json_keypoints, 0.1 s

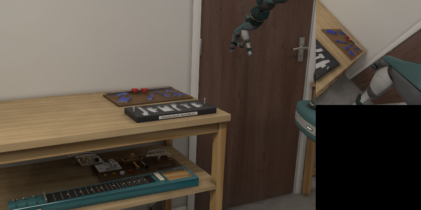R 292 -374 242, 0 0 -100, 50 -87 0, 72, tips 15 -12 123, 16 105 124, 6 45 83. Base. Camera 608 1279 454, 2 -97 -26, -100 -2 1
{"arm": {"points": [292.2, -373.9, 361.6, 269.5, -334.2, 241.5, 315.5, -414.2, 241.8], "thumb": [15.1, -12.2, 123.0], "index": [15.6, 105.1, 123.9], "middle": [5.9, 45.2, 82.7]}, "base": [0.0, 0.0, 0.000]}

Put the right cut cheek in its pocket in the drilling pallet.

{"arm": {"points": [292.3, -373.8, 361.6, 269.6, -334.3, 241.5, 315.4, -414.1, 241.8], "thumb": [15.0, -12.0, 123.1], "index": [15.2, 105.7, 124.2], "middle": [5.9, 43.7, 76.0]}}
